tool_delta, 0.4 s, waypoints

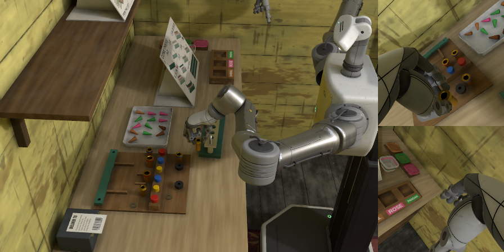R 342 857 1953, 0 100 0, -31 0 95, 104, tips 9 -10 133, 25 112 135, 7 113 135, -11 113 131. L 28 1020 1233, 0 100 0, 99 0 -13, 16, tips 15 -31 134, 26 -64 136, 7 -63 136, -11 -47 60. Base. Camera 1189, 0 61 79, 100 0 0

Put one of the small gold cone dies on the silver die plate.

R500500500500500500500 L634538503500500500485t501486496i498509498m499506497r500500500 B500500500
